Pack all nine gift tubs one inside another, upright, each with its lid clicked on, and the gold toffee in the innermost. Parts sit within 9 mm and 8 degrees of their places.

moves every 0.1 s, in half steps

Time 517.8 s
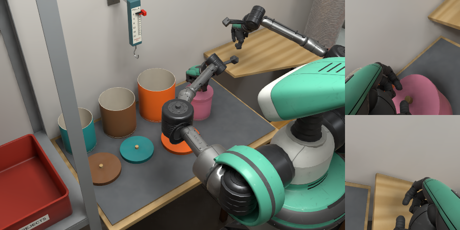C543 R571712585499600505483494598011t517529606i518566608m506543574r490540566l478539560e651690524 L532741550498600504550505413011t517471606i517434607m507456574r490460566l479461560e509692448

L499498498
hold
L499508498e501496502
L499518498
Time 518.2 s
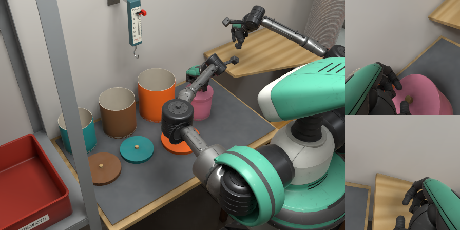C543 R571712585499600505483494598011t517529606i518566608m506543574r490540566l478539560e651690524 L532742549497600505550505413011t517472606i517434607m507456574r490460566l479461560e509691448

L499522498
L499522498
L499518498
L500512500
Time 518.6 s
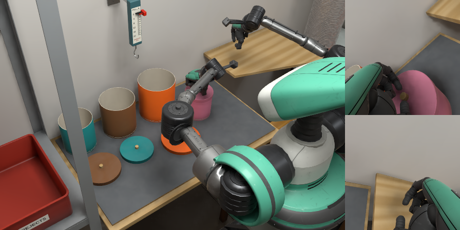C543 R571712585499600505483494598011t517529606i518566608m506543574r490540566l478539560e651690524 L532746549497600505550505413012t517472606i517434607m507456574r490460566l479461560e509693448

L502506499
L502502499
Lt500498500i500502500
Lt500495500i500504500
